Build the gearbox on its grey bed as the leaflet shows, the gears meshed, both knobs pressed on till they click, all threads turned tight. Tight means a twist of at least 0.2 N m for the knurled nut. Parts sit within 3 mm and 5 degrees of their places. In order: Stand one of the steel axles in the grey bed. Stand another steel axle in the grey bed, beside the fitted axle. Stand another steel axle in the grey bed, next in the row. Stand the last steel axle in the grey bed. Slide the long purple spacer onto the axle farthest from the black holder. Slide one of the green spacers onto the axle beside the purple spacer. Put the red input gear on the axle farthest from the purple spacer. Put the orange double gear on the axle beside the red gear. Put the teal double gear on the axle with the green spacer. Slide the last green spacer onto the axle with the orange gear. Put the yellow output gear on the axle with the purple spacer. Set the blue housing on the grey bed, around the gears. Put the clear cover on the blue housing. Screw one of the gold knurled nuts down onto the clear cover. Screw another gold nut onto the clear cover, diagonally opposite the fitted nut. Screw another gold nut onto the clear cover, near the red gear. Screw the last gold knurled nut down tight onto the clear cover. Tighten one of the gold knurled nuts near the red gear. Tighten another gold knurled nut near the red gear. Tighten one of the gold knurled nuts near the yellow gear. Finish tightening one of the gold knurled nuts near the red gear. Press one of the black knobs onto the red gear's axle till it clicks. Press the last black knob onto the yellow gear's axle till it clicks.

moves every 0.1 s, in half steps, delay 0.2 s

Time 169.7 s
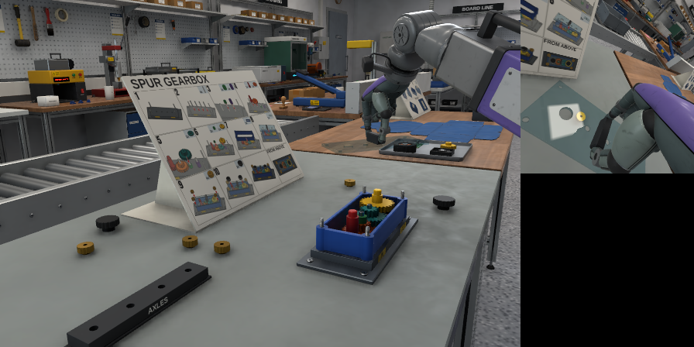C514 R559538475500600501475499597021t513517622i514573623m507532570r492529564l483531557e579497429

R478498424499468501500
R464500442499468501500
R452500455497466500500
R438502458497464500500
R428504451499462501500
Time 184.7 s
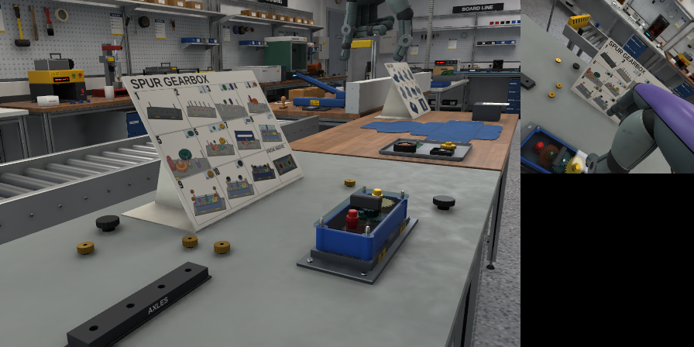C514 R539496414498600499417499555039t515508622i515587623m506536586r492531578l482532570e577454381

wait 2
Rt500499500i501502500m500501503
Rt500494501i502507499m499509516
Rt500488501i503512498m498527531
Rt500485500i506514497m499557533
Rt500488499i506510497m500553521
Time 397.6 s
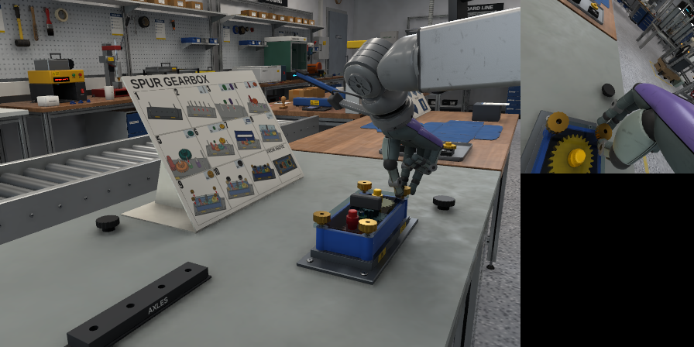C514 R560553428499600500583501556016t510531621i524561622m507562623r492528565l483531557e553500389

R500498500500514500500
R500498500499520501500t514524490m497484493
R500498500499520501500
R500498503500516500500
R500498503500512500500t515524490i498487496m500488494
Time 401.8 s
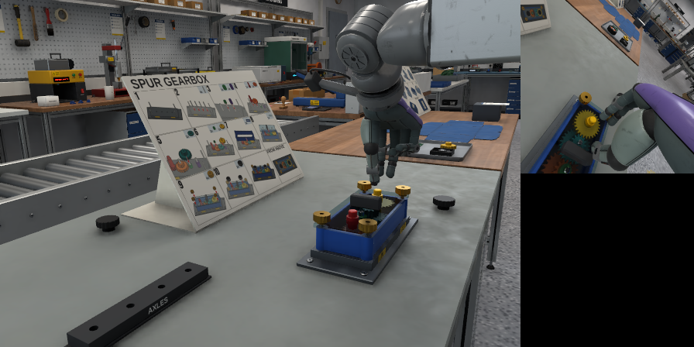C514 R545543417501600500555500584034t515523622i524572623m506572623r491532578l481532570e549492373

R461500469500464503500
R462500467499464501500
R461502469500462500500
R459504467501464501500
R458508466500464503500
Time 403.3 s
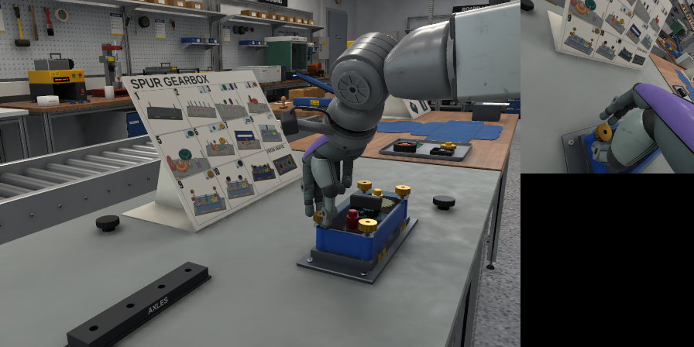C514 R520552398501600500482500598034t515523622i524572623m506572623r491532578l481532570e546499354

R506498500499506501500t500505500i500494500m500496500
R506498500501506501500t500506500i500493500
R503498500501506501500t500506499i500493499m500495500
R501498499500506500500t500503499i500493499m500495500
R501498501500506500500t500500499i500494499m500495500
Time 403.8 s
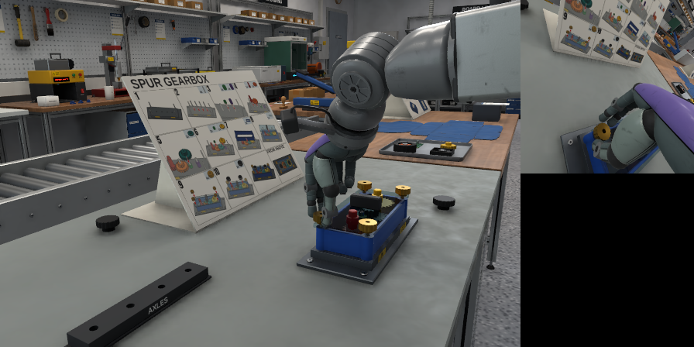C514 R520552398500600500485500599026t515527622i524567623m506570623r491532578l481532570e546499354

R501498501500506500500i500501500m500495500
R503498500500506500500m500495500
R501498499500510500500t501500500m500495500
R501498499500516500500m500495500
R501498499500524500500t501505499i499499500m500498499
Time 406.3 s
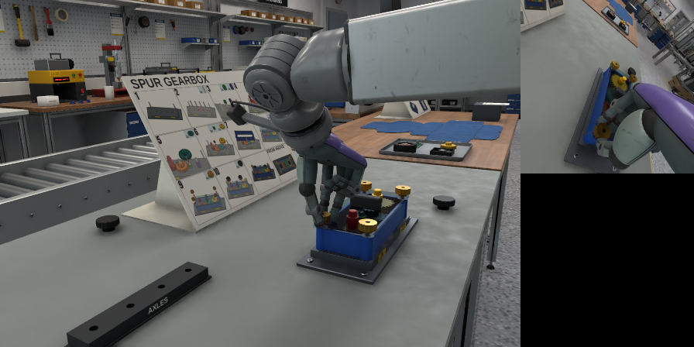C514 R520552398500600500569500572014t511531621i524561622m505559622r492529564l483531556e524500360

R500498503500520500500
R499498504500518500500
R499498504499512501500t514523490i498488496m501491495
R500498503500510503500
R499498504501510501500
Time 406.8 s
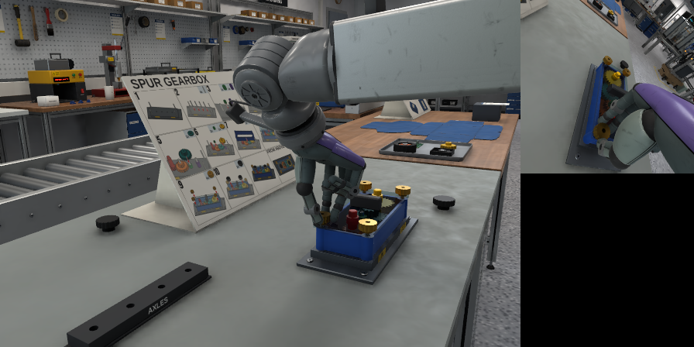C514 R520552398501600500578499562014t510531621i523561623m505558622r492529564l483531556e521500362

R499498504500510500500
R499498504500508500500t516523490m499489495
R499498504500508500500
R499498504500510500500
R499498504500510500500
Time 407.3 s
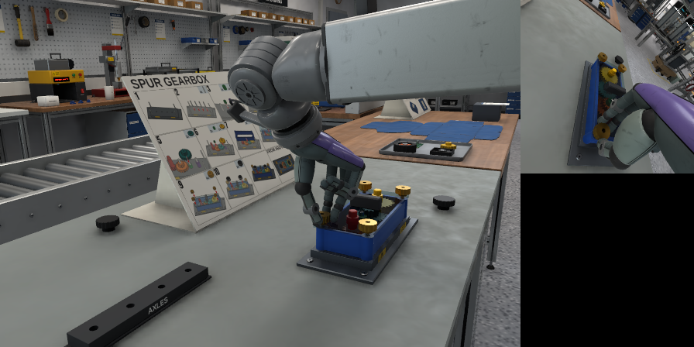C514 R521552397500600500583500556014t510531621i524561622m506559622r492529564l483531556e519500363

R501498501500500500500
Rt517523490i497487496
hold
hold
hold
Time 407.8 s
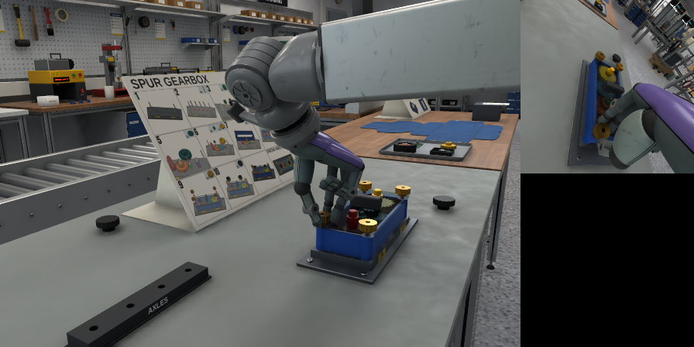C514 R521552397501600500585499553014t510531621i524562622m505558622r492529564l483531556e518500364

R500498503500498500500t513522491m500491496
R499496504500488503500t508511497i498493498m500496498r500500499
R497494506500476503500t500499500i501500500m500501500r500500501l501500500
R499494504500464503500i500501500r499500500l499500500
R499494504501458501500r500500499l499500500
R499496501501470501500t501500500i500501500m500500499r500500499l500500501
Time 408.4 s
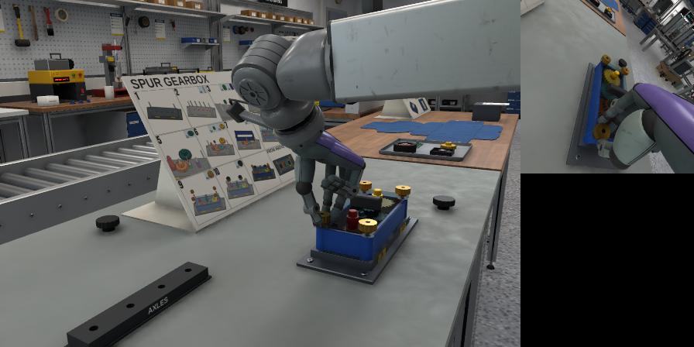C514 R520552398500600500577500563017t509530621i524563622m505560622r492529564l483531556e520500362

R500498500t501500499i500502500m500500499l501500500
R500498500500498500500t502496499i500506500m500505499r500500502l501500502
Rt504493500i500509500m501510500r500499505l500501505
Rt505494501m501511500r499501510l500500506
Rt503497501i500503500m501506500l500501510
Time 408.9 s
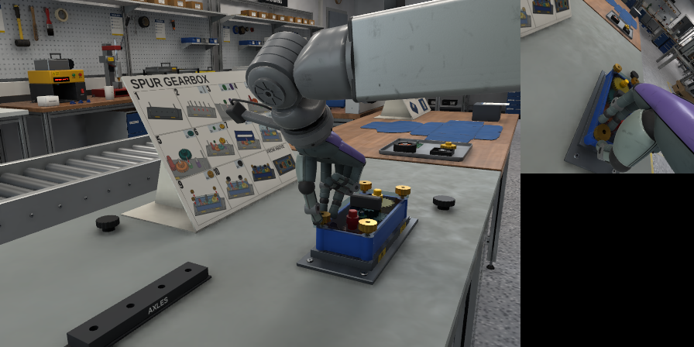C514 R520552398500600500565500576024t511527620i524567623m505565622r492529565l483531557e525499359

R503490500t502500501m500501500r499502508l500501507
R503480500r500502505l500502507
R507472498500492500500l500501504
R510470495500482500500r500501501
R517474491500472500500l500500502
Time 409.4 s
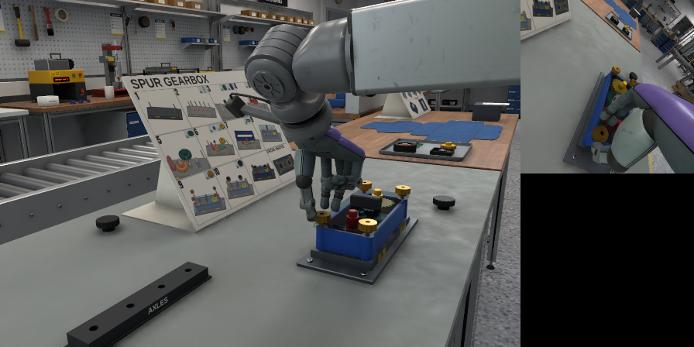C514 R520549398500600500565500576034t515523622i524572623m506572622r492531577l482532568e524497359

R522478488500466500500
R525484485500464500500
R526488484500464500500
R526494484500464503500
R526498484500464503500
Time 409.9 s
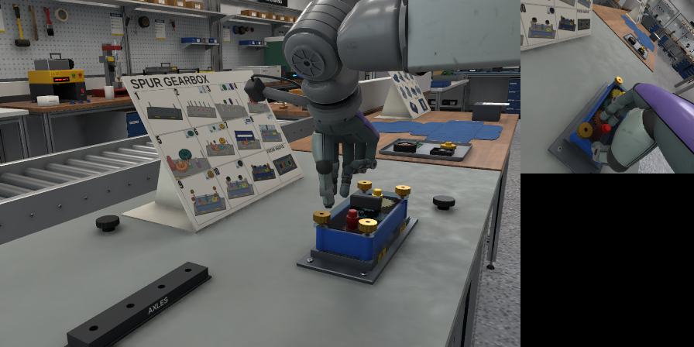C514 R524544395500600500541500591034t515523622i524572623m506572622r492532578l482532570e534492353

R528500485500462500500
R525504485500462500500
R525508485500464500500
R525514485500466500500
R522518488500470500500
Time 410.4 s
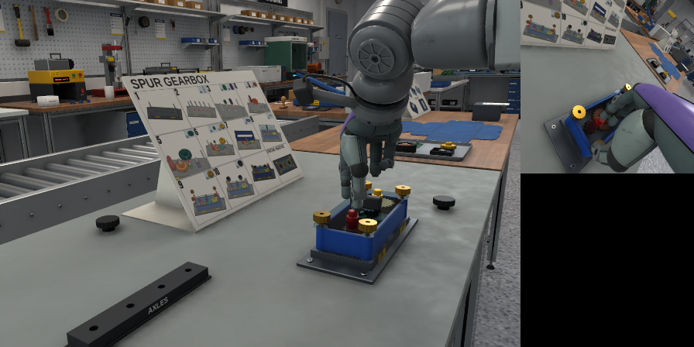C514 R531544391500600500507500600034t515523622i524572623m506572622r492532578l482532570e550492347

R515520492500474503500
R507524496499484501500
R504528498500494500500
R501520501
hold
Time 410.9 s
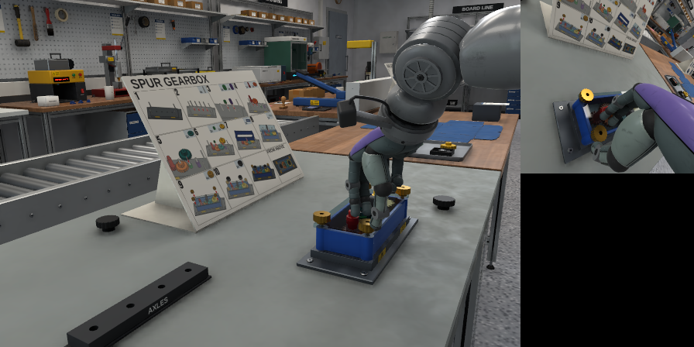C514 R534550389500600500485500599034t515523622i524572623m506572622r492532578l482532570e560496344

R503500500
hold
Ri500502500
R503498500500502500500t500504500i500499500m500497500
R503500500500504500500t500505500i500498500m500496500
R503500500499506501500
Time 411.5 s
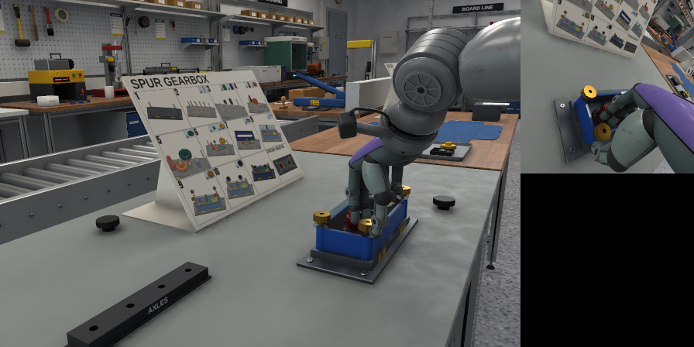C514 R534552389500600500485500599034t515523622i524572623m506572622r492532578l482532570e560499344

R503498500499506501500t500504500i500498500m500496500
R503498500500506500500t500504500i500498500m500496500
Rt500504500
R501498501500504500500t500499500i500498501m500496501
R501498501500506500500i500498501m500496501
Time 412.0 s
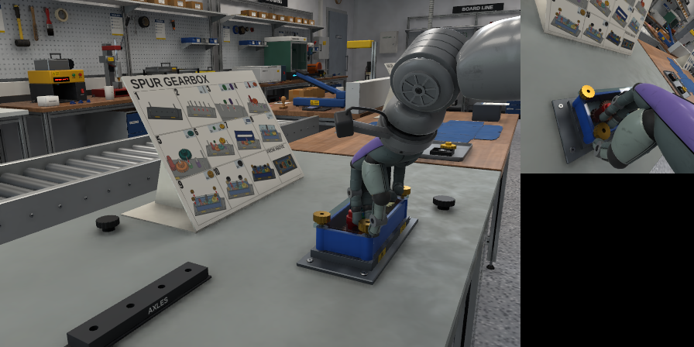C514 R535552389500600500490500599025t515528622i524569623m506566622r492532578l482532570e559499344

R501500501500510500500i500496500m500496500
R500500500500516500500i500493499m500494500
R501498499500522500500i500492499m500499500
R501498499500528500500i500495499
R501500499500532500500t501503499i499500500m500497498
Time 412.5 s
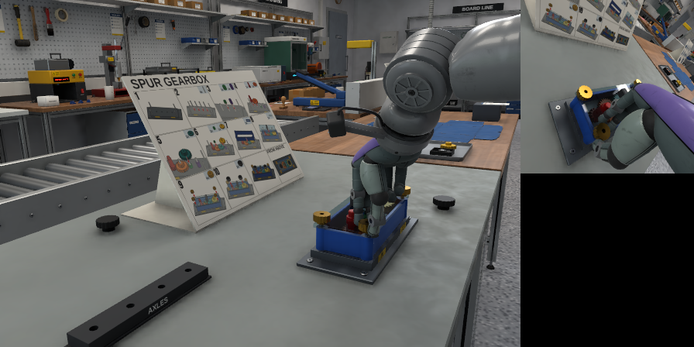C514 R535552389500600500498500600021t515527622i524564623m506561623r492532578l482532570e557499344

R501500499500532500500t501513497i499496499m500491497r500499497l501500499
R503500500500530500500t502521493i498492498m500487495r500499496l501499496
R503498500500530500500t502518494m500488496l502499496
R503498500499528499500t503520493i498491498m499487495r500499496l502499496
R503500500499528499500t504517494i499493498m499489495r500499496l502500496
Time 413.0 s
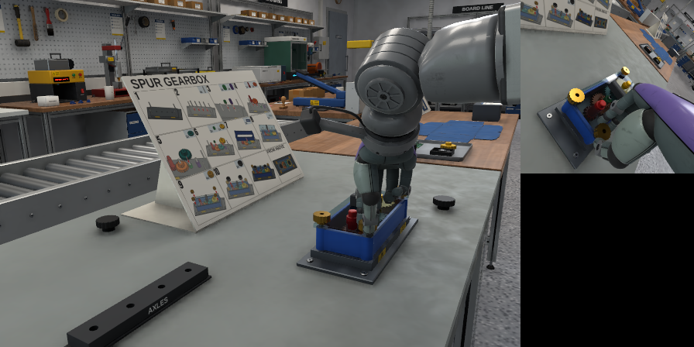C514 R535552389499600500525500597017t514529622i524561623m506561623r492531577l482532569e550499345

R501500499500526500500t505520493i498491498m499487494r500499496l501499496
R501500499500526500500t506522491i498491497m499486493r500499496l501499496
R503500500500526500500t507524491i498490497m499485493r500499496l500499496
R503498500499526501500r500499496
R503498500499520501500t509524491r500499496
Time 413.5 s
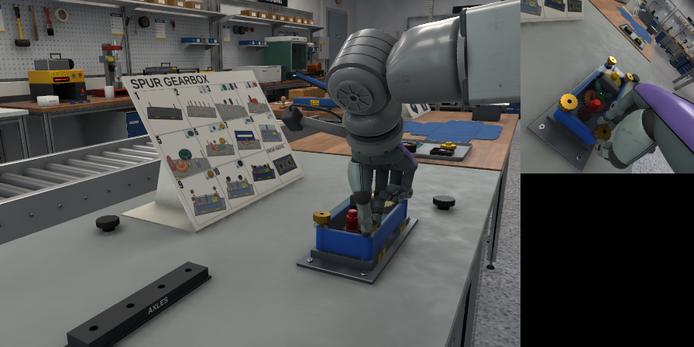C514 R534552389500600500549500587016t512530622i524560622m507561624r492530571l484530562e544499347

R501500499500514500500t510524490m498484492r500499496l500501499
R501500499500510500500
R501498499500510500500
R501498499500510500500t512524490m497483492r500500497l501501499
R500498500500508500500
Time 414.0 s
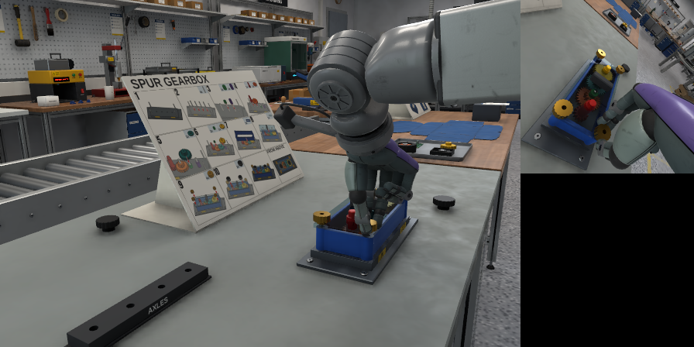C514 R535552389500600500562500578016t510530621i524560622m508561623r492528567l483530558e540499349

R501498501499508501500
R501498501499510501500
R501498501500510500500t512523490m500486493r500501498
R499498501500510500500
R499498501500508500500i497488496m500488494
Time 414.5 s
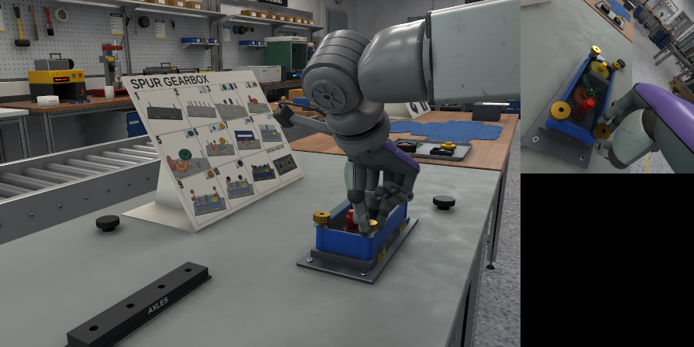C514 R535552389500600500568500573015t512530621i524561623m505558623r492528565l484531556e538499350

R499498504500508500500
R499498504500514500500
R499498504500522500500
R499498504500520500500
R499498504500514500500
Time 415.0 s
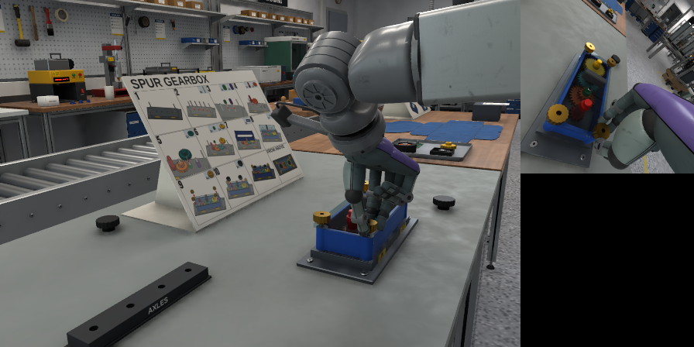C514 R535552388500600500574500567015t513530621i524561622m506558623r493529564l484531556e536499352

R499498504499510501500
R499498504500510503500
R499498504501510501500
R499498504500510500500t512524490l500500501
R499498504500510500500
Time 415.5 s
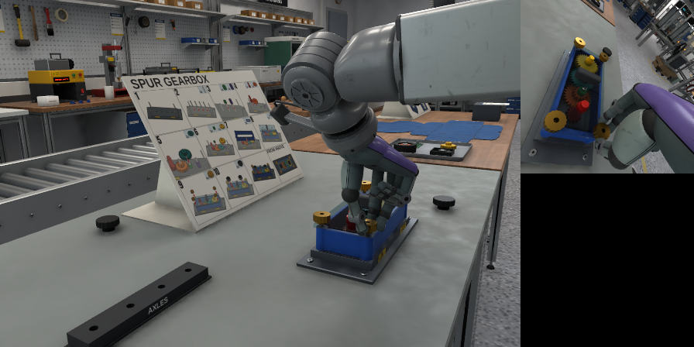C514 R535552388500600500582500557015t513530621i524561622m506558623r493529564l484531556e534499354

R499498504500508500500
R499498504500508500500
R499498504500510500500
R499498504501510501500
R499498504501510501500t514524490
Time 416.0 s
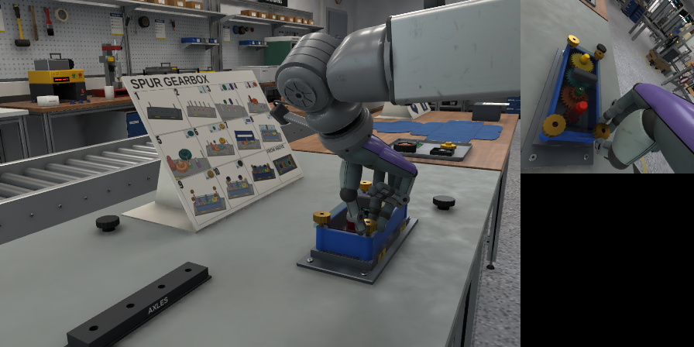C514 R535552388500600500586500550015t513530621i524561622m506558623r493529564l483531557e532500356

R499498504500510500500
R499498504499510501500
R500498506500510503500
R500498506501510501500
R499498504500510500500
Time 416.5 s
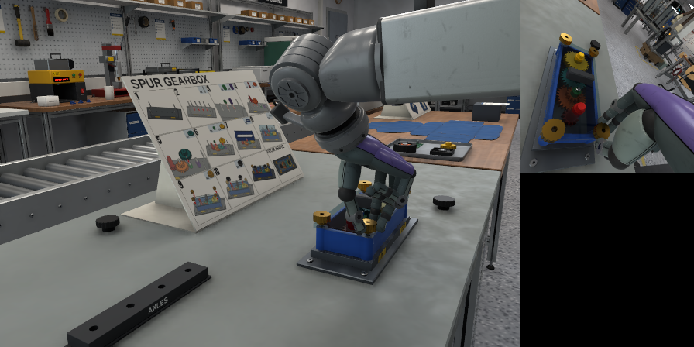C514 R535552388500600500590500543015t512530621i524561622m506559623r493529564l483531557e531500357

R499498504500510500500
R500498506500510500500
R500498506500510500500
R499498504500510500500
R500498506501510501500
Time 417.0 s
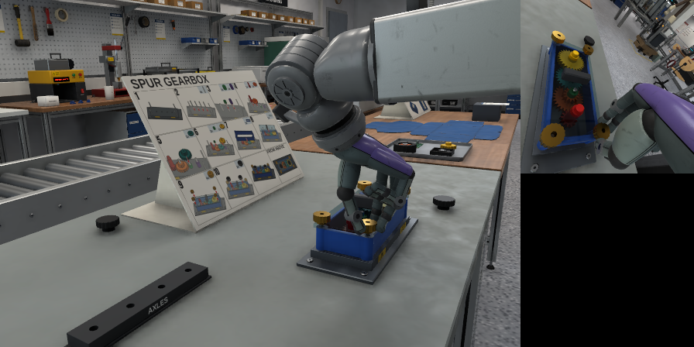C514 R535552388500600500593500536015t512530621i524561622m506558623r493529564l483531557e529500359

R500498506501510501500
R500498506500510500500
hold
hold
R500498506501510501500
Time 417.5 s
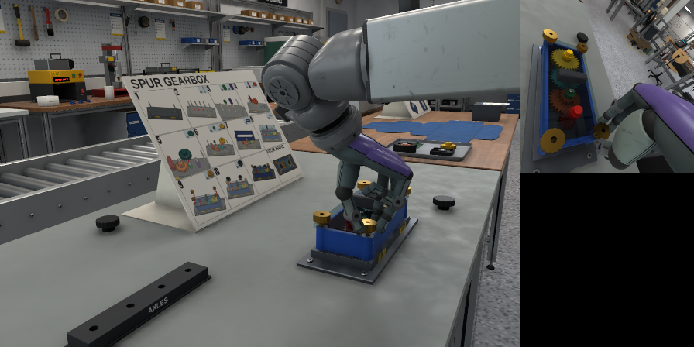C514 R535552388500600500596500528015t512530621i524561622m506558623r493529564l483531557e528500361

R500498506501518501500
R500498506500520500500
R500498506499518501500
R500498503499512501500
Rt507524490
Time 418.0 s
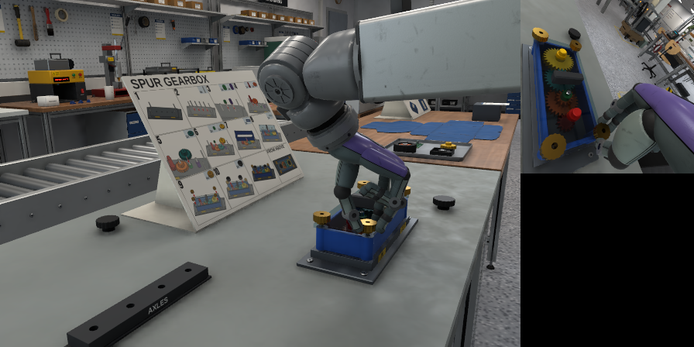C514 R535552388501600500598500519016t517530622i524561622m506559623r493529564l483531557e527500363

hold
Rt498519493i498488497m499485493
R500498500501500501500t497513495i499491498m499488495
R500498500501488501500t499504498i499497499m500496498r500500499
R499498499500474500500t501500500i500501500m501501500r500500501l501500500
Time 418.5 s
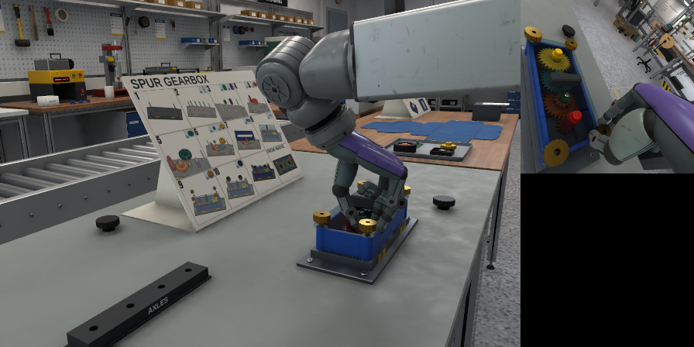C514 R535552389500600499599500514011t526534620i523560622m505560623r493529564l483531557e527500365

R499498499500468500500t501499500i500502500r499500500l499500500
R500498500501462501500m501501500r500500499l499500500
R500498500501440501500t499499500m501501500r500500499l500500501
R500498500501416501500t499496500i500502500m501502500l501500500
R501498499500402500500t496492501i500507500m500507499r500500503l501500504
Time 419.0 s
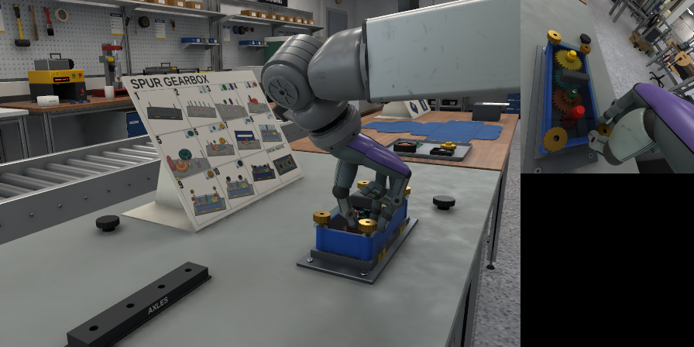C514 R534552389500600500594500535015t527532621i524563623m505562624r492529564l482531556e529499360

R503498500500400500500t493492501i499511500m500510499r500499506l500500504
R501498501501402501500t492495501i500508500m501510499r499501509l500500509
R503498500500408503500t493497501m501503500
R504498498502442504500i500499500r499502507l500501509
R506498500503478503500t497500500m500498500r499502504
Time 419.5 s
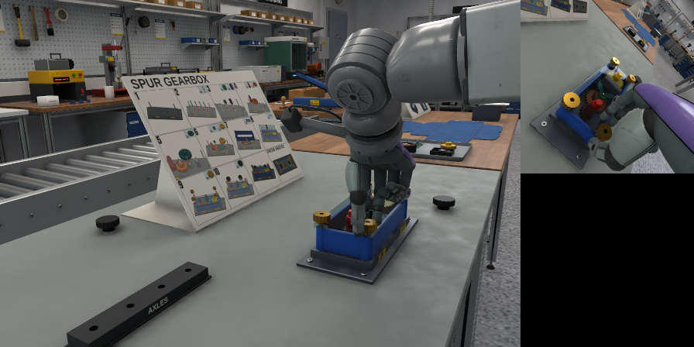C514 R534552389501600499535500594033t520524622i523573623m506573623r492528570l483531561e547499346

Rr500501503
Rt499500500l500501502
hold
hold
R503498500500504500500t500503500i500498500m500497500
R506500500499506499500t500505500i500497500m500495500
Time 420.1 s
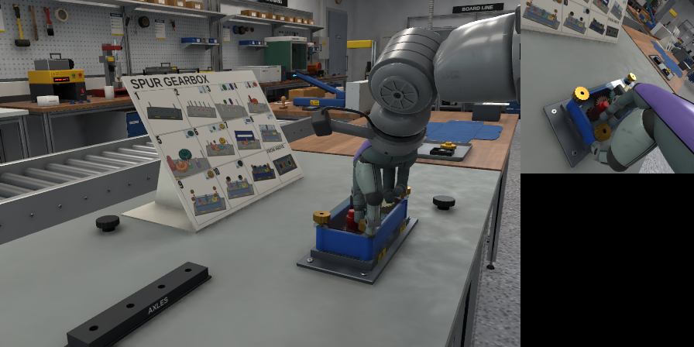C514 R534552389500600500509500600034t515523622i523572623m506572623r492531578l482532570e554499344

Rt500505500i500497500
R503498500500504500500t500505500i500497500m500495500
R501498501500506500500t500504500i500497500m500495500
R501498501500506500500t500505500i500497500m500495500
R503498500499506501500t500499499i500497500m500495500
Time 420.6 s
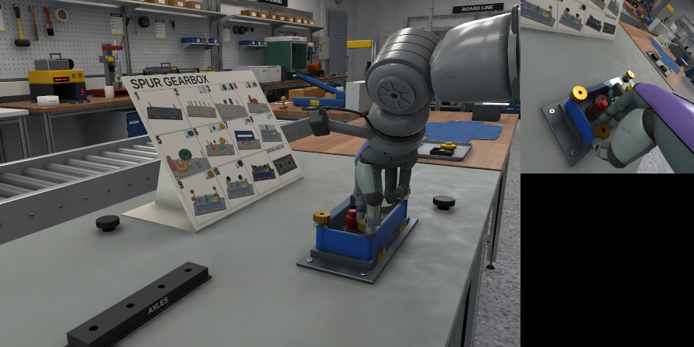C514 R535552389500600500514500599024t515528622i523568623m506566623r492531578l482532570e553499344

R503498500500506500500t500499499i500497500m500495500
R501500501500512500500i500496500m499500500
R500500500500518500500i500496500m500501500
R501498499500524500500
R503498500500530500500t501510498i499496499m500493498r500500498
